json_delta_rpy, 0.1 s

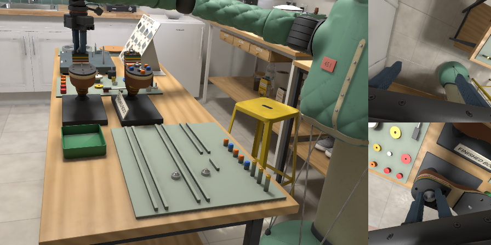R 872 -570 1020, 0 0 -100, -50 87 0, 24. L 564 562 1157, 0 0 -100, 0 -100 0, 110. Base. Camera 1142 788 1306, -44 -81 -39, -89 45 7

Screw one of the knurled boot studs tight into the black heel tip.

{"right": {"grip": 0.32}}
